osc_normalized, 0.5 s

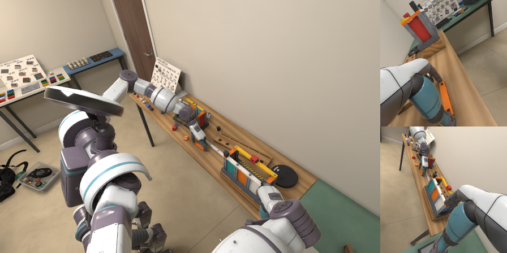R 430 -568 344, 0 0 -100, 71 70 0, 119, tips 21 -14 152, 30 130 154, 6 130 154. L 629 58 20, 1 -2 -100, -10 99 -2, 66, tips 21 1 153, 21 -116 155, 9 -54 92. Camera 105 -689 1065, 39 62 -68, 78 -61 -11

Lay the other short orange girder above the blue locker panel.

[0.000, 0.000, 0.000, 0.000, 0.000, 0.000, -1.00, 0.000, 0.000, 0.000, 0.000, 0.000, 0.000, 0.000, 0.000, 0.000, -0.002, 0.001, 0.172, 0.000, 0.000, 0.000, 0.17, 0.000, -0.041, 0.002, -0.001, 0.035, 0.003, 0.000, 0.002, -0.047]
